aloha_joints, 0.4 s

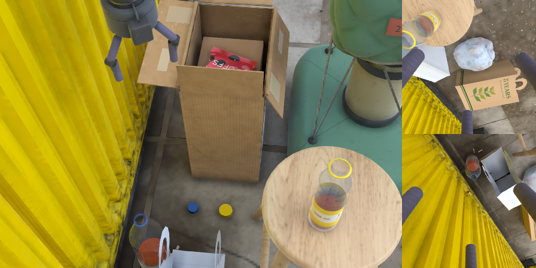R joints 43 13 15 101 -23 40 -27, 367 -526 765, 0 0 -100, 0 100 0, 102. L joints -25 47 10 82 -23 53 40, 553 -55 788, 0 0 -100, 0 100 0, 102. Torso joints 70. Camera 947 -302 1443, -53 -12 -84, -13 99 -6
[-0.430, 0.814, 0.167, 1.427, -0.402, 0.923, 0.704, 1.00, 0.751, 0.225, 0.255, 1.758, -0.400, 0.697, -0.469, 1.00, 0.070]

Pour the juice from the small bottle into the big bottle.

[-0.426, 0.813, 0.194, 1.408, -0.405, 0.916, 0.705, 1.00, 0.755, 0.221, 0.291, 1.735, -0.402, 0.690, -0.468, 1.00, 0.062]
